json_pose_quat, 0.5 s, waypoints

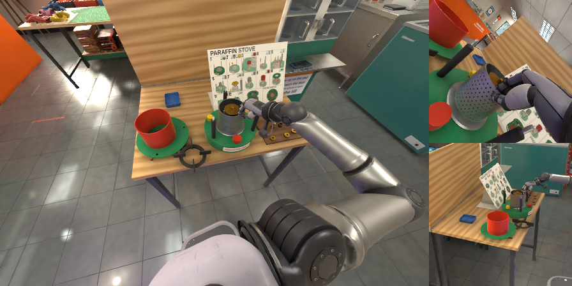R 464 -291 149, 40 13 -91, 86 29 42, 0, tips 12 37 103, 20 44 105, 6 45 105, -8 35 47. Base. Head -22 55. Camera 117 -30 561, 53 -21 -82, -38 -93 0
{"arm": {"position": [0.464, -0.291, 0.149], "rotation": [0.126, 0.569, 0.794, 0.173], "gripper": 0.000, "thumb": [0.012, 0.037, 0.103], "index": [0.020, 0.044, 0.105], "middle": [0.006, 0.045, 0.105], "ring": [-0.008, 0.035, 0.047]}, "base": [0.000, 0.000, 0.000], "head": [-0.386, 0.961]}

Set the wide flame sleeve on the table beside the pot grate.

{"arm": {"position": [0.465, -0.291, 0.174], "rotation": [0.130, 0.569, 0.791, 0.184], "thumb": [0.021, 0.078, 0.068], "index": [0.013, 0.019, 0.089], "middle": [0.003, 0.020, 0.087], "ring": [-0.008, 0.036, 0.047]}, "head": [-0.384, 0.961]}
